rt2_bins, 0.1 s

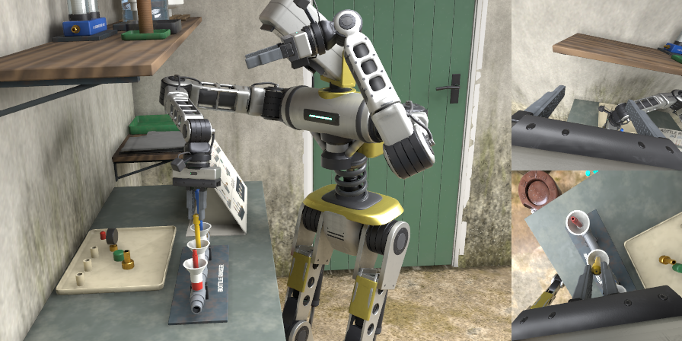R 465 -118 992, 19 10 -98, 51 -86 1, 16. L 430 59 1381, 68 -68 -28, -71 -70 -5, 110. Base. Camera 1276 879 1529, -68 -66 -32, -69 73 -3

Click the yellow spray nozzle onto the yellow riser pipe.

0 128 128 127 128 128 128 255 128 128 128 128 128 128 0 128 128 128
